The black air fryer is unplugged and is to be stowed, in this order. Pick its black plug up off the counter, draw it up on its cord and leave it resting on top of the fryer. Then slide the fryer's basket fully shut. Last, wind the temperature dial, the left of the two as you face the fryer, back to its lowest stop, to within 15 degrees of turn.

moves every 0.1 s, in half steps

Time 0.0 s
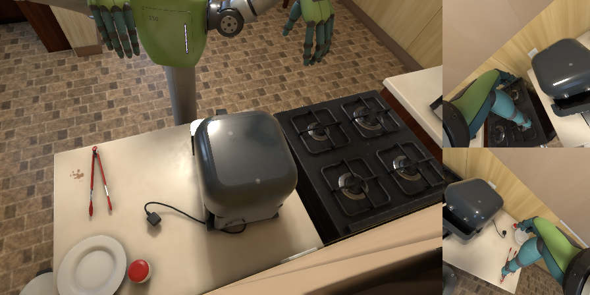C559 R453591376500600501535501406096t515488623i521606624m504606625r487607622l472604602e374586420 L555597383500600500464500593096t515512623i521394624m504394625r487393622l472396602e587583472

hold
R499506496500502500500t500506501i500494501m500494500r500494500l500496502
R501514492500504500500t500511501i500489501m500488500r500488500l500491504
R501528480500508498500t500511501i500488501m500488500r500488500
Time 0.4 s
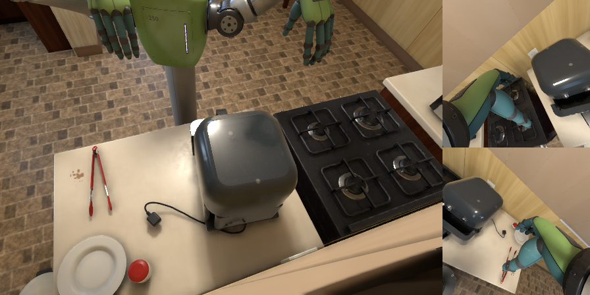C559 R453593374500600501533501406085t515497624i521596626m504597625r488597622l472598605e373586419 L555597383500600500464500593096t515512623i521394624m504394625r487393622l472396602e587583472

R499546468499514496500t500512500i500489500m500488500r500488500l500496502
R500564458497520496500t500509501i500496500m500498500r500495500l501495502
R501578447497524496500t501529498i500486500m500493499r500496500l501494503
R502584443497524494500t500502500i500498500m500497500r500498500e497530480
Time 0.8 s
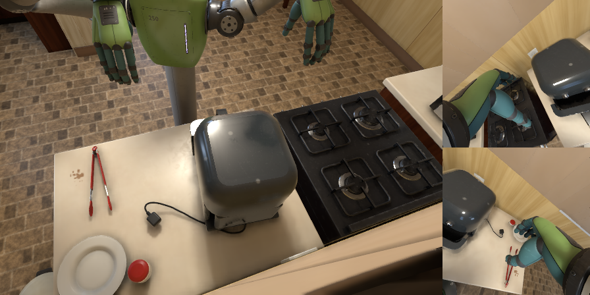C559 R453608364503600499518499402053t515518625i521583626m504588625r488589622l473592608e372592416 L555597383500600500464500593096t515512623i521394624m504394625r487393622l472396602e587583472

R501588439499526494500t501517497i500489499m500492499e499532480
R502586441499528494500t500488500i500505500m500500501e505534477
R502586441497528494500i500505500e509534477
R502588441497526494500e513536476
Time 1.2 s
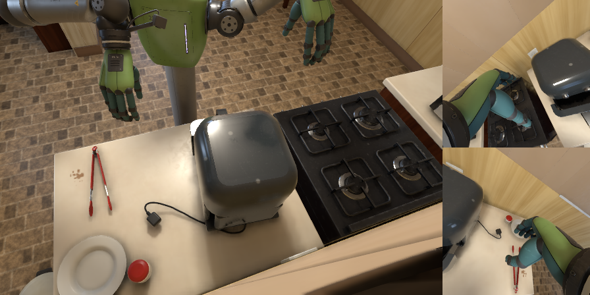C559 R453628351507600497497497400062t515509625i521586626m504587626r488588622l473590609e373599411 L555597383500600500464500593096t515512623i521394624m504394625r487393622l472396602e587583472

R502588441497526494500m500501500e517538475
R502588441497526496500e521538475
R502588441497526496500e525540474
R502586441497528494500e527540476
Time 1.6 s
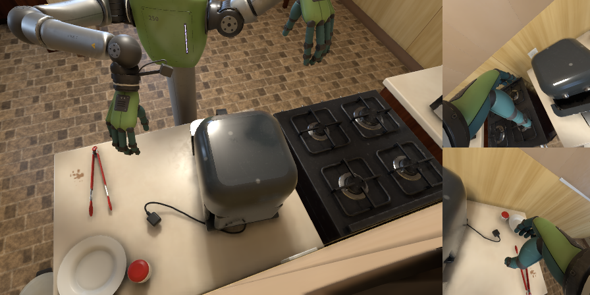C559 R453647338509599494477496403066t515507625i521587626m504588626r488588622l473590609e378608405 L555597383500600500464500593096t515512623i521394624m504394625r487393622l472396602e587583472

R502588441497528494500e531542475
R502588441497526494500e533546477
R502588443497526494500e537548479
R502586443497526494500e542548480
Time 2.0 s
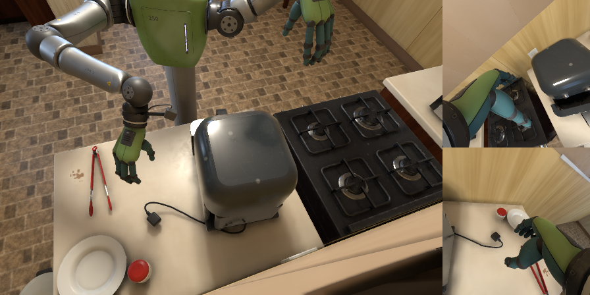C559 R454667325512599490458496409066t515507625i521587626m504588626r488588622l473590609e385618400 L555597383500600500464500593096t515512623i521394624m504394625r487393622l472396602e587583472

R502588441497526496500e548550481
R502586443497526496500e552552484
R502586445497526494500e557554486
R501578449497524494500
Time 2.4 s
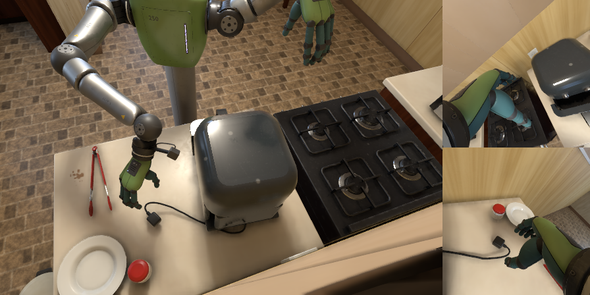C559 R454686312513598486441497419066t515507625i521587626m504588626r488588622l473590609e397629396 L555597383500600500464500593096t515512623i521394624m504394625r487393622l472396602e587583472

R499568454497522496500
R501548467498516498500
R501532480498510498500
R499516490
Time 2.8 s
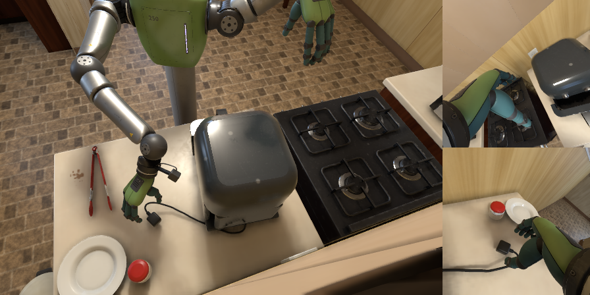C559 R454695306513598484433497426066t515507625i521587626m504588626r488588622l473590609e407638396 L555597383500600500464500593096t515512623i521394624m504394625r487393622l472396602e587583472

R499506496500502500500
hold
hold
R500502500m500499500
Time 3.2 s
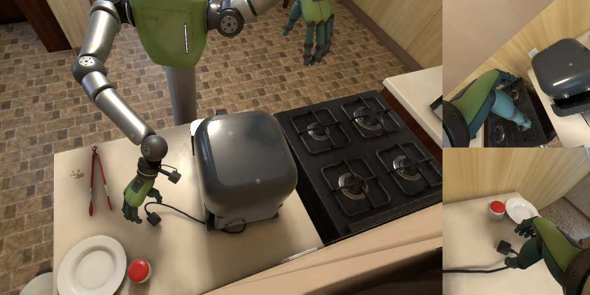C559 R454695306513598484432497426066t515507625i521587626m504588626r488588622l473590609e408638396 L555597383500600500464500593096t515512623i521394624m504394625r487393622l472396602e587583472

R500508498t500505500i500496500m500495500r500495500l500496500e500514500
R502518498e504524501
R505534493i500496500m500495500r500495500l500496500e512534502
R507548491t500504500i500496500m500495500r500495500l499496500
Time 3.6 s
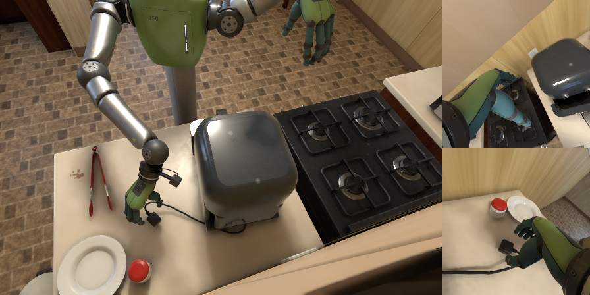C559 R455701305513598484432497426056t516511625i521583626m504582626r488583622l473585609e409643396 L555597383500600500464500593096t515512623i521394624m504394625r487393622l472396602e587583472

R509552491t500504500i500495500m500494500r500495500l500495500
R507544493i500495500m500494500r500495500l500496500
R505534495t499504500i500495500m500494500r500495500l500496500
R501524496t499504500i500495500m500494500r500495500l500496500
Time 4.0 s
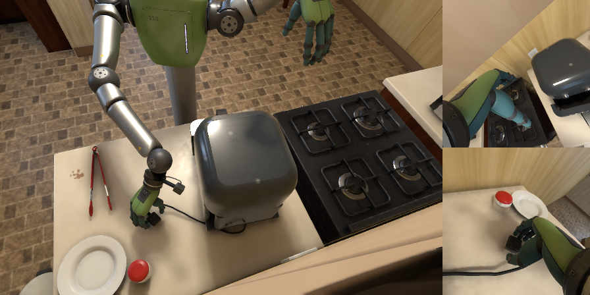C559 R456710303513598484432497426044t515516625i521577626m504574626r488576622l473579609e415649397 L555597383500600500464500593096t515512623i521394624m504394625r487393622l472396602e587583472

Rt500504500i500494500m500494500r500495500l500496500
Rt500504500i500494500m500494500r500495500l500495500
R500500500t500505500i500494500m500494500r500495500l500495500
Rt500505500i500494500m500494500r500495500l500495500
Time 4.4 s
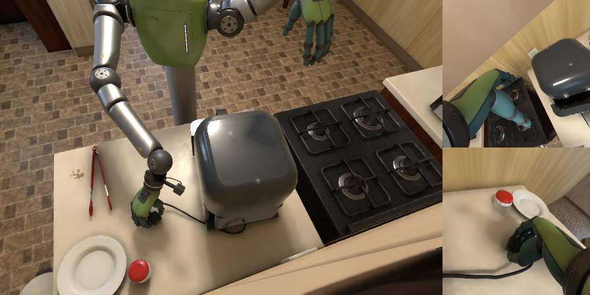C559 R456711303513598483432496426034t515520625i521569626m504568626r488569622l473572609e415650397 L555597383500600500464500593096t515512623i521394624m504394625r487393622l472396602e587583472

Rt500500499i500494500m500499499r500495500l500495500
Rt500506499i500497499m500497498r500493500l500493500
Rt501518497i500493498m500494498r500494500l500493500
Rt502528492i500489496m500492497
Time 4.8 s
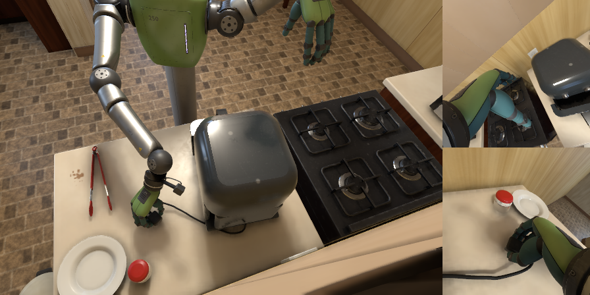C559 R456711303513598484432496426031t515521625i521567625m504567626r487563622l472564609e415650397 L555597383500600500464500593096t515512623i521394624m504394625r487393622l472396602e587583472

Rt503531491i499486496m500491497
Ri499484495m501489496l500499500
Rt502528491i499483495l500499500
hold
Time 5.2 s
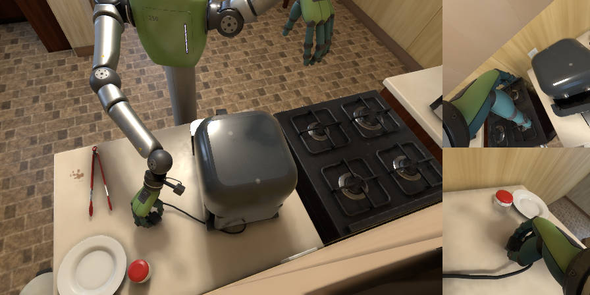C559 R456711303513598484432496426030t516523624i521568625m504568626r487562622l472563609e415650397 L555597383500600500464500593096t515512623i521394624m504394625r487393622l472396602e587583472

Rm500488496
R502496498498496500500
R502490498494494503500
R501482496491490505500e478502499
R503476493487484506500e471502498
